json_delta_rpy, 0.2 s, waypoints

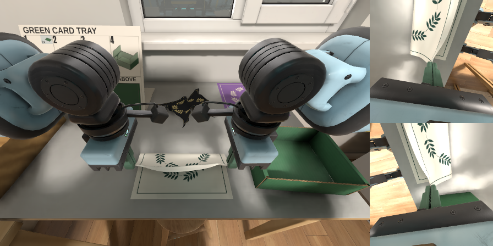R 401 -109 862, 0 0 -100, 100 1 0, 2. L 399 126 860, -1 0 -100, -100 0 1, 0. Base. Head 0 46. Camera 241 0 1153, 70 0 -72, 0 -100 0

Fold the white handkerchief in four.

{"right": {"position": {"x": -23.7, "y": 0.1, "z": -33.1}, "rotation": {"roll": -0.4, "pitch": -0.3, "yaw": 0.1}, "grip": 0.00}, "left": {"position": {"x": -23.6, "y": 0.1, "z": -34.2}, "rotation": {"roll": 0.0, "pitch": 0.2, "yaw": 0.2}}, "base": {"forward": 0.0, "left": -0.5, "turn_left": 0.0}, "head": {"pan": 0.0, "tilt": -0.5}}
